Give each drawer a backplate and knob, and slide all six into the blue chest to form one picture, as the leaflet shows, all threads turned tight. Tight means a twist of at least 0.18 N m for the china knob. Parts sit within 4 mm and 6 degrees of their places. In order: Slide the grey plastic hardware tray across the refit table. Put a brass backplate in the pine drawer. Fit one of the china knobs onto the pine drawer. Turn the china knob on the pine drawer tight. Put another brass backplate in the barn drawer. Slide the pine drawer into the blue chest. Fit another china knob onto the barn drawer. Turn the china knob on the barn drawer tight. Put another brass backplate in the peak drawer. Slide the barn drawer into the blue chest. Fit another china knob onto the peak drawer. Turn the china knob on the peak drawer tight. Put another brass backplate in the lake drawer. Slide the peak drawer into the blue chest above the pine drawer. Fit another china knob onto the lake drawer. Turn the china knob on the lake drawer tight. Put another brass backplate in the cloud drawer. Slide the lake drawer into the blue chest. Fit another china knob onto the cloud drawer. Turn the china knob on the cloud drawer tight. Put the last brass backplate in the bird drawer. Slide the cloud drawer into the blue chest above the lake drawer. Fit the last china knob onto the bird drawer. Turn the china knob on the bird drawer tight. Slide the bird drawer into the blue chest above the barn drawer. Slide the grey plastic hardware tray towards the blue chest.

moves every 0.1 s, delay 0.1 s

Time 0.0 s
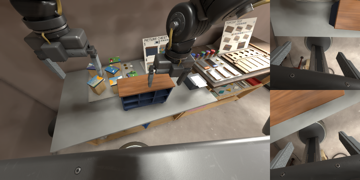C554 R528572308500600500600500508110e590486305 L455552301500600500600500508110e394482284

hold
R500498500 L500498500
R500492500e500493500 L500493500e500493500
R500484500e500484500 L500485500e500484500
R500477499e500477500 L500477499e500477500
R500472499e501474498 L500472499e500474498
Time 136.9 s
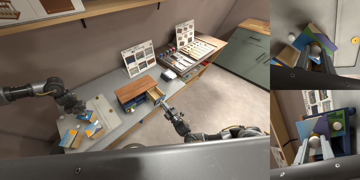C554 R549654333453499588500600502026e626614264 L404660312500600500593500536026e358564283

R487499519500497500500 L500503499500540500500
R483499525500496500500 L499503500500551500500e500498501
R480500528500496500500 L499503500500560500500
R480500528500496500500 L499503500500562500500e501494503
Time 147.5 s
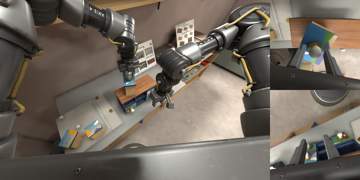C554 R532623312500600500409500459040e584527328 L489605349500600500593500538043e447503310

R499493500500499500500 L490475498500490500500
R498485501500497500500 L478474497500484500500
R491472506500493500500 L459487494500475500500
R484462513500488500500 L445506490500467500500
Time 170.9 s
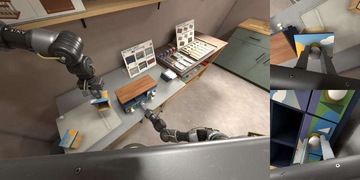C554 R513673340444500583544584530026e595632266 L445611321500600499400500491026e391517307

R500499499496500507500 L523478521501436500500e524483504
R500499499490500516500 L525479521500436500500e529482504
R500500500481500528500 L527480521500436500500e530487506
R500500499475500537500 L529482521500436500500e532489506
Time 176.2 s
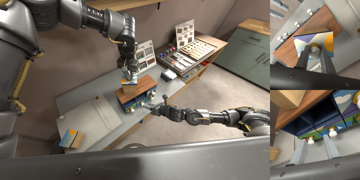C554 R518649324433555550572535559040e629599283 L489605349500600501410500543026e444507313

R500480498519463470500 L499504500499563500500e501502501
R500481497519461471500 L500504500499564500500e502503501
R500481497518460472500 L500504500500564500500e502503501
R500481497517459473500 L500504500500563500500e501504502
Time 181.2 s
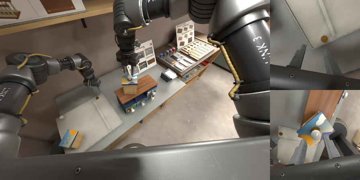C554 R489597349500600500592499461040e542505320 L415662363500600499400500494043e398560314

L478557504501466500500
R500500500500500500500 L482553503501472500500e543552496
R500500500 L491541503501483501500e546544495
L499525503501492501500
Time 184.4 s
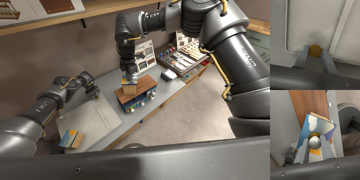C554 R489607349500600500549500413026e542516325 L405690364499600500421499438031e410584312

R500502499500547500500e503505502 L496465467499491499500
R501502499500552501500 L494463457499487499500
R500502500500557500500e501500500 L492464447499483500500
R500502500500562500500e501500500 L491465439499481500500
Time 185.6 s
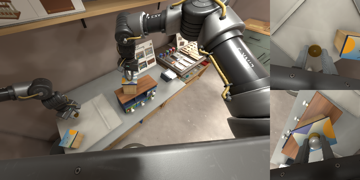C554 R489607350500600500403500526026e544518326 L396653303500600502479501402031e350557273

R500502500500566500500e500501500 L490501432499483500500
R500502500500565500500e501503501 L491513442499487500500
R500502500499565500500e500501500 L494521459499491500500
R500502500499566501500e500499500 L497522480499495500500
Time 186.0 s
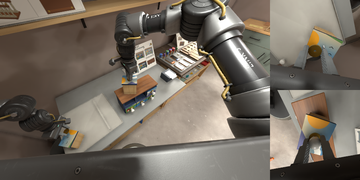C554 R489607350500600501458500591026e544519327 L392653277500600501502501400031e343557254

R500502501500565501500e501500500 L499517494
R501502501500565500500e500500500
R501502500500565500500e501505502
R501502500500565500500e501502501
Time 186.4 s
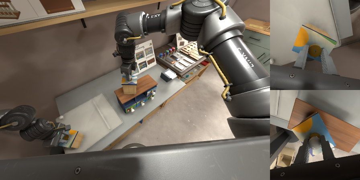C554 R489607349500600500542500591026e544518326 L391659271499600500506500400031e342559250

R501502500500556500500
R500502500500545500500
R500502500500528500500e502506502
R500502500500513501500
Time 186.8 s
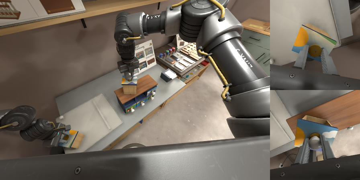C554 R489607349500600500593499537026e544520327 L391659271500600500506500400031e342559250

hold
hold
hold
R500500500 L500500502
R500499500499499500500 L500500503
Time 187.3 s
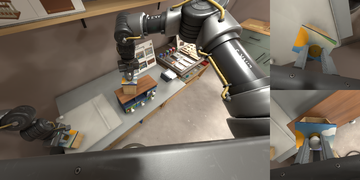C554 R489607349500600501596500526026e544520327 L391659271500600500506500400031e342559250

R500498500499490500500 L500501502
R500497500500478500500
R501498500500461500500e499488496 L500502499
R501498499500448500500 L500503500
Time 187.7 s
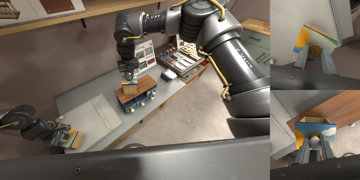C554 R489606349500600500592500539026e544520326 L391660272500600500506500400031e342559250

R501498499500440500500 L500505500
R500499499500438500500e496485493 L500506500
R500499500500438500500 L500507500
R500499500500438500500 L500508499
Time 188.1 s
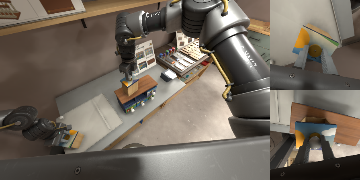C554 R489606349500600500541500591026e543514325 L391661272500600500506500400031e342560251

R500499499500438500500e494485492 L500506499
R501499500501440500500 L500504499
R501499499500451500500
R501499500500464500500
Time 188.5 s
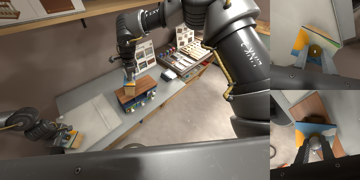C554 R489606349500600500460500592026e540509321 L391664272500600500506500400031e343561251

R500500500500481500500
hold
R500499500500499500500
hold
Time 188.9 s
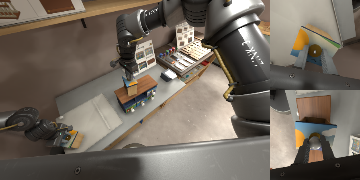C554 R489606349500600500432500574026e539507320 L391664272500600500506500400031e343562251

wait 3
R500499500 L500501500
hold
hold
R500499499 L500501500500500500510
L500501500500500500509
hold
hold
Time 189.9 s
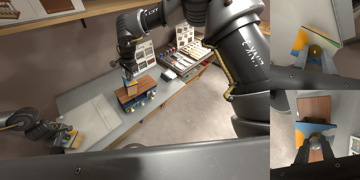C554 R489606349500600500432500574026e539507320 L391664272500600500506500400033e343562251

R500499500
hold
R500500500 L500497499500499500500
R500503499 L500491499500497500500
R500504499500505500500 L498481502500493500500
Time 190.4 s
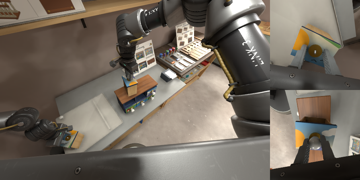C554 R489606349500600500432500574026e539507320 L391664272500600500507500400040e343561251

R500503499500515500500e501502501 L493472507500486500500
R501502500500531500500 L483471516500477500500
R500502500500547500500 L469478528500468500500
R500502500500557500500 L459490536500460500500
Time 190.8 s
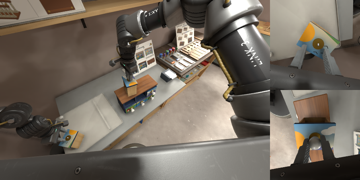C554 R489607349500600500448500585026e539508321 L388655275500600500525500403040e341557248

R499502500500562500500e507515508 L453501541500452500500
R500502500500563500500 L453511541500448500500
R500502500500563501500e505514507 L453518542500446500500
R500502501500563501500 L455524540500445500500
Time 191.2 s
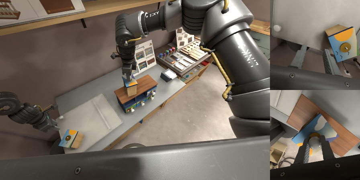C554 R489607349500600500524499597026e542514324 L371654289500600500575500434040e341554246

R500502501499563501500 L457529538500446500500
R500502501499557500500 L459534536500448501500e511516530
R500502500499544500500 L462540534500451501500e515521535
R500502500500527500500 L468543529501459501500
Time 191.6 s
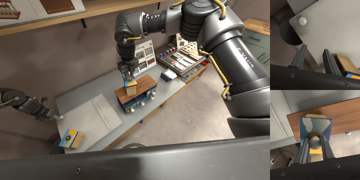C554 R489607349500600500587500549026e544519327 L354665304501600499600499502040e344559256

R501502500500513500500 L476545522501467501500
L485539514500478501500
L493529506500488501500
L499517501500495501500
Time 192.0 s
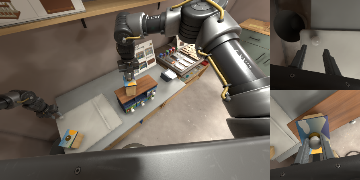C554 R489607349500600500596500527026e544521327 L343681313501600500588500548040e351570268

L500508499
L501502500501500500500
hold
hold
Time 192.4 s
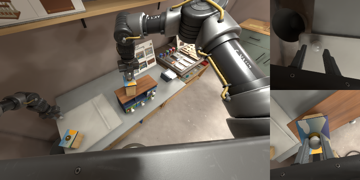C554 R489607349500600500596500527026e544521327 L343685314500600500586500552040e353574269

R501493499500500502500 L501501502
R501483498499500504500 L501503504
R506470494498498507500e527480498 L501508503
R514466485497496511500 L501511500
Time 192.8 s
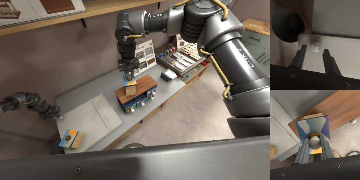C554 R489604349498600500596502526026e547520327 L343686314500600500586500551040e353574270

R527477473496493516500 L501512499
R538494462494492521500 L501511500
R542512459492494525500 L501507500
R541521460491499527500 L502504501500500501460
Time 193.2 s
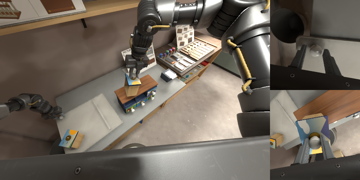C554 R498596340479598494592522533026e572518328 L343691315501600500586499551040e356578272

R535527462491504527500
R529528465492508527500e587561466 L499501500500500500500
R525529468494512526500
R523529472495515525500
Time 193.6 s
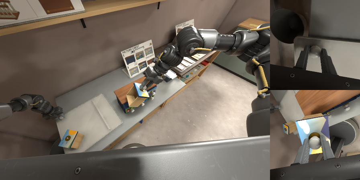C554 R511605325445583486578556526026e609540320 L343692314500600500586500551027e355579272

R521530475496518524500 L500500499
R519529479498521523500 L501499499
R518528482500523521500 L501492499
R517527484501524519500 L501482498
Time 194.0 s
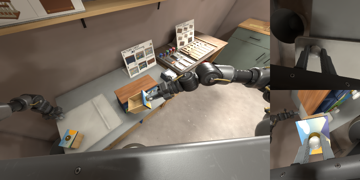C554 R519616316420560499560580507026e634562299 L343692314500600500586500551026e355578272

R516526486503524517500 L506467491
R516527487504524516500 L513455482e476464473
R516528489505525515500 L522447473
R516530490506525514500 L530446466499501499500
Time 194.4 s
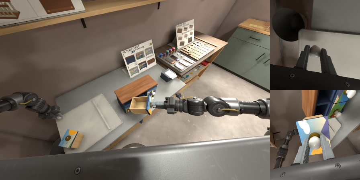C554 R526627311412539527539592494026e644576278 L345680311500600500586500551026e349570265

R516532490507526513500e488551467 L536449462
R515534491508526512500 L540454460
R513538493509525511500 L544461458499501500500
R510540496510524510500 L548467457
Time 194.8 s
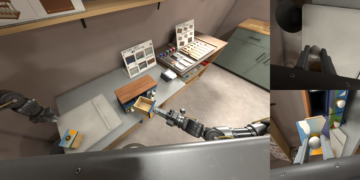C554 R532638308421520558519598492026e641594265 L358660298500600500586500551026e342558250

R502537506510521509500 L552476456
R494530515509517508500 L554485457
R488518521507511506500 L553498461499501499500
R487508519504506503500 L546509467
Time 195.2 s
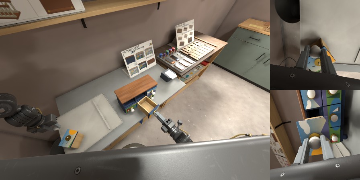C554 R534652310440502580506600502026e626616254 L378650282499600500587501550026e340555243

R492502512 L530517479
L514518489
R499499500 L504512496e501502505
Le500499502
